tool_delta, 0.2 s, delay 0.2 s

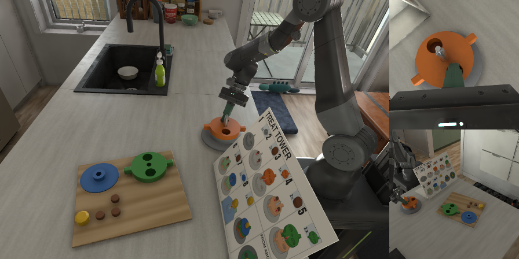R 159 626 812, -32 82 -48, -83 0 56, 0. Base. Camera 697, 3 65 76, 100 -5 0

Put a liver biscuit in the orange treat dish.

R501500496500500500500 B500500500
